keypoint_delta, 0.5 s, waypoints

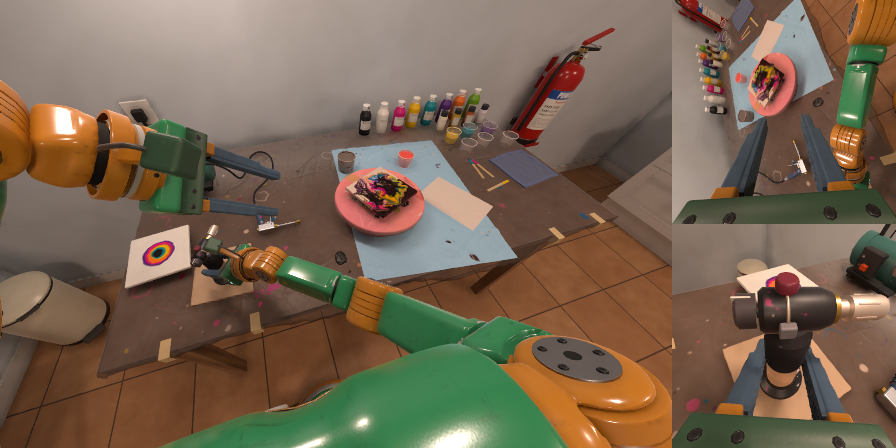R -302 511 270, -79 53 29, 31 -5 95, 37. L -93 229 232, 54 70 47, -4 58 -82, 40. Camera 586, 0 79 61, 100 0 0

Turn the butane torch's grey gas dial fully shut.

R500499499504499510498500491 L501500501501500500501501500
